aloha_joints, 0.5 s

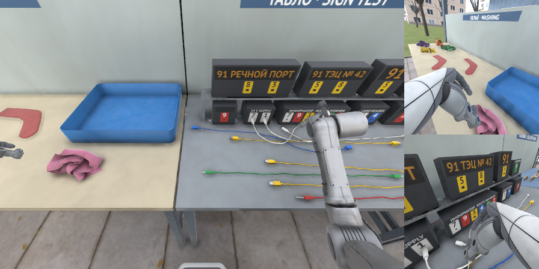R joints 18 26 7 107 11 -76 73, 685 -448 942, 52 37 -77, 57 -82 -1, 11, tips 17 31 122, 18 71 123, 7 47 80, -11 43 71. L joints -41 73 27 137 29 -59 119, 451 559 1042, 58 -27 -77, -42 -91 0, 15, tips 16 -29 122, 18 -73 124, 7 -47 80, -11 -43 72. Torso joints 734. Base. Head 0 46. Camera 134 1 1434, 69 0 -72, 0 -100 0
[-0.712, 1.267, 0.474, 2.394, 0.504, -1.035, 2.075, 0.14, 0.016, -0.029, 0.122, 0.018, -0.073, 0.124, 0.007, -0.047, 0.080, -0.011, -0.043, 0.072, 0.311, 0.451, 0.119, 1.865, 0.188, -1.325, 1.275, 0.11, 0.017, 0.031, 0.122, 0.018, 0.071, 0.123, 0.007, 0.047, 0.080, -0.011, 0.043, 0.071, 0.734, 0.000, 0.000, 0.000, -0.001, 0.801]

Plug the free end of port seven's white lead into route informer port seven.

[-0.715, 1.265, 0.477, 2.395, 0.504, -1.034, 2.074, 0.14, 0.016, -0.029, 0.122, 0.018, -0.073, 0.124, 0.006, -0.047, 0.080, -0.011, -0.044, 0.071, 0.344, 0.402, 0.064, 1.585, 0.124, -1.060, 1.272, 0.12, 0.016, 0.031, 0.122, 0.018, 0.071, 0.123, 0.007, 0.047, 0.081, -0.011, 0.043, 0.072, 0.734, 0.000, 0.000, 0.000, -0.001, 0.801]
